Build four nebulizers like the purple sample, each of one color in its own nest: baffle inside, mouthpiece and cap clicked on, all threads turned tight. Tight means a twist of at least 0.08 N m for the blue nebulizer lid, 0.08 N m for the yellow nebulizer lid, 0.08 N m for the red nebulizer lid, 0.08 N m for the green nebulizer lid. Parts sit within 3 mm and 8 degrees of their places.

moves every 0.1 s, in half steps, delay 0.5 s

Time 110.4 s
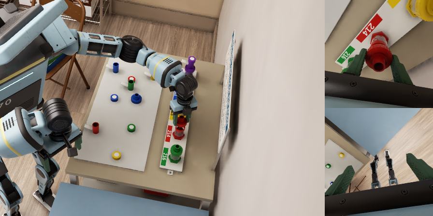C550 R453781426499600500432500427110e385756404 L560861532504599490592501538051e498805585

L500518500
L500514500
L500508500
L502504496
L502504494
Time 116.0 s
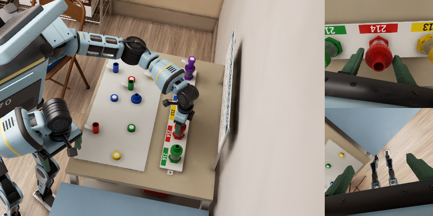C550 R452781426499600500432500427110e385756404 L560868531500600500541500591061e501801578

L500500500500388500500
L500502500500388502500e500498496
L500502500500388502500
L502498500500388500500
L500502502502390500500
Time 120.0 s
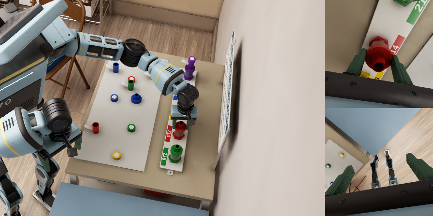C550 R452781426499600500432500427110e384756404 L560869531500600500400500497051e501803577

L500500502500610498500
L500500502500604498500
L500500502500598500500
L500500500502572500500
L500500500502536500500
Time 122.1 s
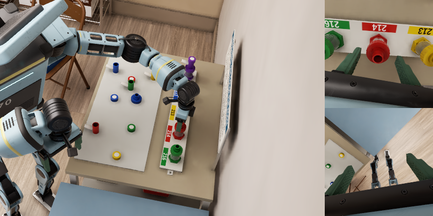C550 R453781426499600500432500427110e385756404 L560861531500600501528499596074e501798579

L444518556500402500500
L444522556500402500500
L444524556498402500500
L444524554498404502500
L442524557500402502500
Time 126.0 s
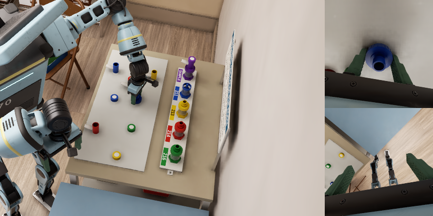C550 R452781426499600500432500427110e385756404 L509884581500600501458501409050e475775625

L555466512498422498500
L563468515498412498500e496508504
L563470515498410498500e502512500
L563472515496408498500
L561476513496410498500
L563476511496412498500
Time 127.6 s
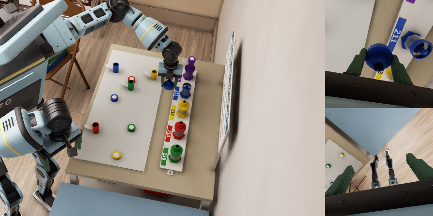C550 R452781426499600500432500427110e385756404 L547865590505600497599494491050e480780621

L539504507496444500500
L522506504496468500500
hold
hold
hold
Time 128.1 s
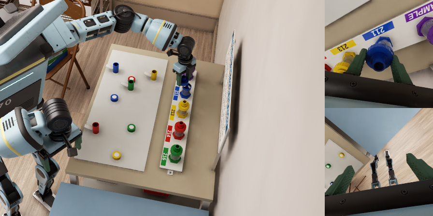C550 R452781426499600500432500427110e385756404 L566860595508600495568498573050e487787613

hold
L500512500
L502522500e505500492
L502522498
L502516498
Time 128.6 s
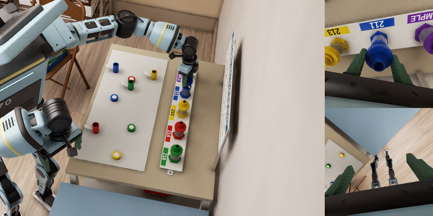C550 R452781426499600500432500427110e385756404 L570860595509599495552500585050e490790608

L498514500
L500508500
L504504498
L506504496
L504504496502500504500
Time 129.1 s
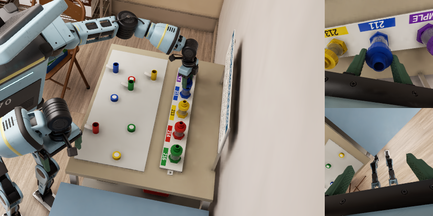C550 R453781426499600500432500427110e384756404 L570864595509599495552500585050e491790607

L502506500505500508500
L500506500509500511500
L498506502509500515500
L498504500507500512500
L498502500
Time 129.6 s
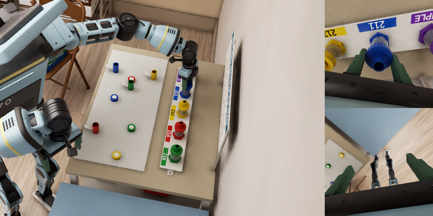C550 R452781426499600500432500427110e384756404 L570866595509599495552500585050e491792606

hold
hold
hold
L500500500500536500500
L500500500500574500500
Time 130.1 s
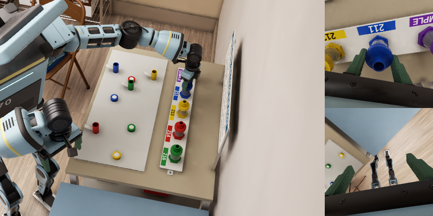C550 R453781425499600500432500427110e384756404 L570868595499600501552500585050e496795597

L498500500500596500500
L498500500502604500500
L498502500502608500500
L498502500500610502500
L498500502500608502500
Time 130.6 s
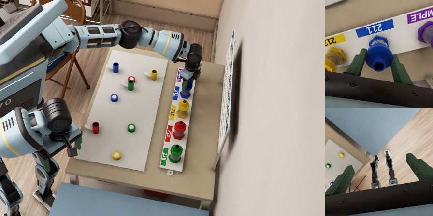C550 R453781426499600500432500427110e384756404 L570868595499600501567500574050e496795597

L498500502500608500500
L498500502500610500500
L498502502502610500500e500494502
L498502502502610500500
L498502502502608502500
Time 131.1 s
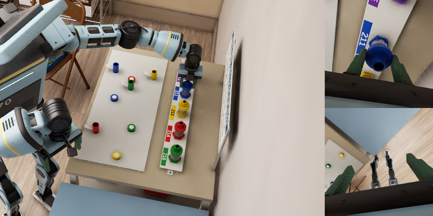C550 R452781426499600500432500427110e384756404 L570868595500600501599501487050e495795597

L500502502500610502500
L500502502500610502500
L500500502500610500500
L500502502502610500500
L500502502502610500500
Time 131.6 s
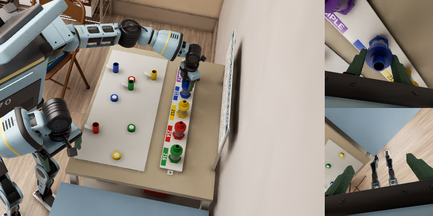C550 R452781426499600500432500427110e384756404 L570868595500600501550501413050e495795598

L500502502500608500500e500494500
L500500502500610500500
L500500500500610500500
L500502500502610500500
L500502500502610500500
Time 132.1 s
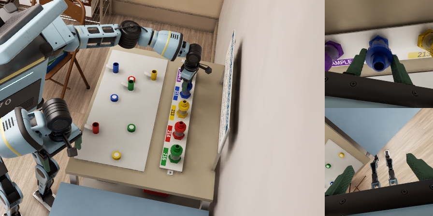C550 R452781426499600500432500427110e384756404 L570868595500600501452501412050e495796598

L500502500500610500500
L500502500500610500500
L500502500500610500500
L500502500500608500500
L500502500500602502500
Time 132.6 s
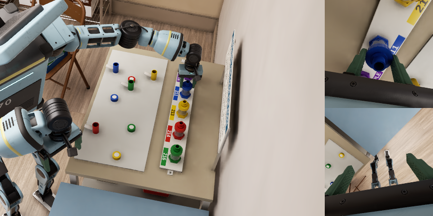C550 R453781426499600500432500427110e385756404 L570868595500600500400500494050e495795598

L500502500500586500500e504496494
L500500500500552500500
L500500500500520500500
hold
hold
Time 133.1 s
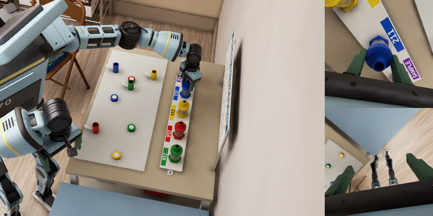C550 R452781426499600500432500427110e385756404 L570868595500600500442500582050e495796597

L500500500500500500511
hold
hold
hold
L500500500500492500500
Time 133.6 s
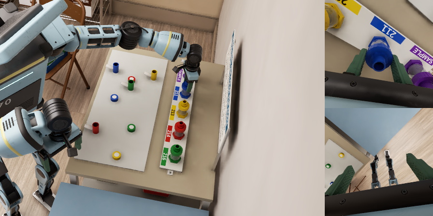C550 R452781426499600500432500427110e384756404 L570868595499600500480500598050e496796596

L500500500500462500500
L498500500500428500500
L498498500500404500500
L500498500500392500500
L500500500500388500500
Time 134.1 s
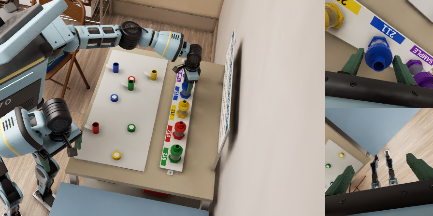C550 R452781426499600500432500427110e384756404 L570868595499600500480499598061e496796596

L500500500500388502500
L500500500500388502500
L500500498500386500500e502494502
L500500500500388500500
L500500500500388500500
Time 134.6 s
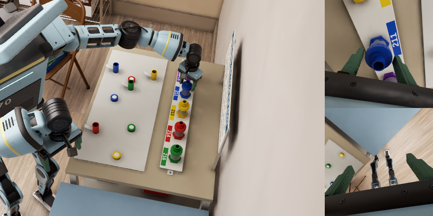C550 R452781426499600500432500427110e384756404 L570868595500600501417500556061e495796597

L500500500500386500500
L500500500500388500500
L500500500500386500500
L498500500500386500500
L498500500500388500500
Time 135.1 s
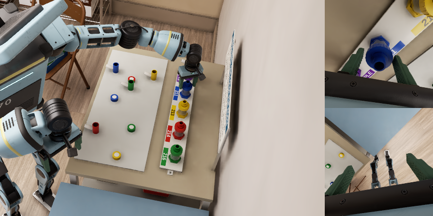C550 R452781426499600500432500427110e385756404 L570868595500600501410500456061e495795597

L500500500498388500500e504494498
L500502498498386500500
L502500500500386500500
L500500502500386502500
L500500500500388500500
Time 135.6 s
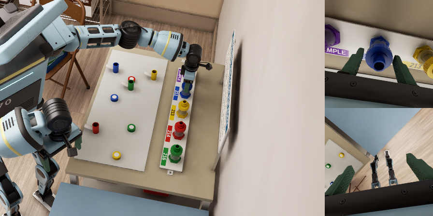C550 R452781426499600500432500427110e384756404 L570868595500600501492501400061e495796598

L500500500500396500500
L500500500500412500485
L500500500500446500500
L500500500500480500500
hold
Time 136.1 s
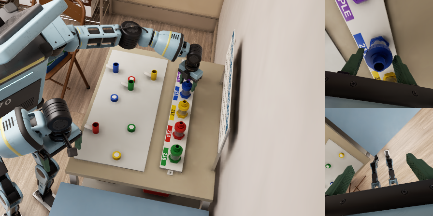C550 R452781426499600500432500427110e384756404 L570868595499600501583501444061e496795597

L500500500500506500500
L500500500500536500493
L500500500500570500504
L500502500500594500500
L500502500500606500500e500494500
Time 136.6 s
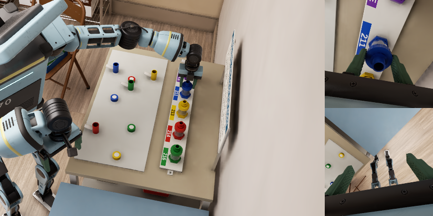C550 R452781426499600500432500427110e384756404 L570868595499600501600501494051e495796597

L500502500500608500500
L500502500500608500500
L500502500500610500500
L498502500500610500500
L498502500500610500500
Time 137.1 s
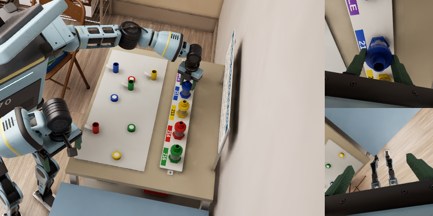C550 R452781426499600500432500427110e384756404 L570868595500600501587501451051e495796597

L500502500500608500500
L500502500500610500500
L500502500500610500500
L500502500502610500500e502494500
L500502500502610500500
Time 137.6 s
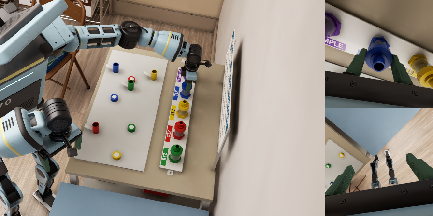C550 R452781426499600500432500427110e384756404 L570868595500600501494501400051e495796597

L500502502500610500500
L500502502500610500500
L500502502500608500500
L500502502500608500500
L500502500502608500500
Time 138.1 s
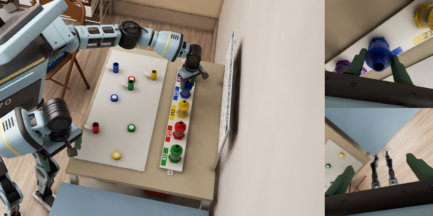C550 R452781426499600500432500427110e385756404 L570868595500600501417500444051e495796597

L500502500502608500500
L500502502500602500500
L500502502500588500500
L500502500500554500500
hold
